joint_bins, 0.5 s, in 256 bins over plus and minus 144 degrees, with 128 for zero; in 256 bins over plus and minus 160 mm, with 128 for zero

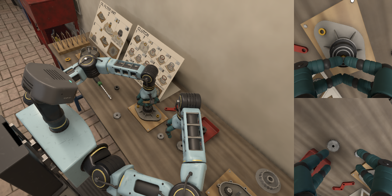R joints 144 70 -121 112 -67 103 97, 395 -318 140, 0 0 -100, -55 84 0, 55, tips 18 -36 131, 19 35 131, -19 35 131, -19 -35 131. L joints 101 -1 -88 68 -80 96 -147, 471 -74 67, 0 0 -100, -80 60 0, 0, tips 19 9 108, 19 -8 108, -19 -6 108, -19 4 108. Torso joints 569. Base. Camera -21 -451 850, 51 40 -76, 66 -75 5

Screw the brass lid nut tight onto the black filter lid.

128 128 128 128 128 128 128 125 128 128 128 128 128 128 128 128 128 128 128 128 129 129 127 132 130 127 168 33 128 139 132 128 115 134 128 115 133 128 142 133 128 128 128 128
